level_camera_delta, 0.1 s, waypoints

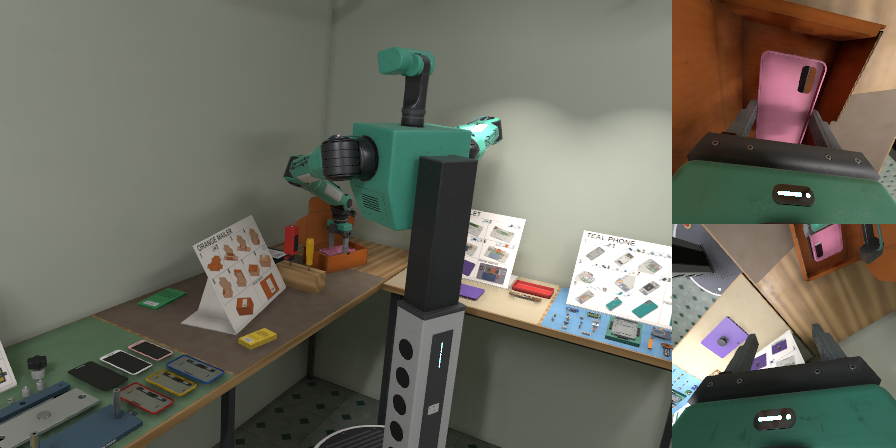R 267 493 2245, -1 100 -1, -50 0 86, 80. L 61 733 2272, 0 100 0, 66 0 -75, 74. Base. Camera 801, 2 26 96, 100 -7 0

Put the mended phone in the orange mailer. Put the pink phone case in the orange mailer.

R491500490 L498532500500500500493 B500500500
